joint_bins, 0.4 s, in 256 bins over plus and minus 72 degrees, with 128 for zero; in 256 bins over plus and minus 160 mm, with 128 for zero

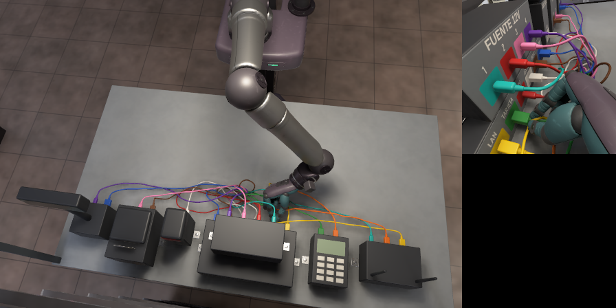R joints -7 78 38 87 70 -84 27, 603 149 839, 71 -2 -71, -3 -100 0, 0, tips 13 33 125, 17 48 124, 6 44 66, -10 42 59, -21 41 53. Torso joints 755. Base. Camera 872 137 1950, -38 -13 -91, -17 98 -7

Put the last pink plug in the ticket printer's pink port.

128 128 128 128 128 128 128 37 127 120 129 126 143 128 128 128 132 128 127 131 128 127 131 128 128 128 128
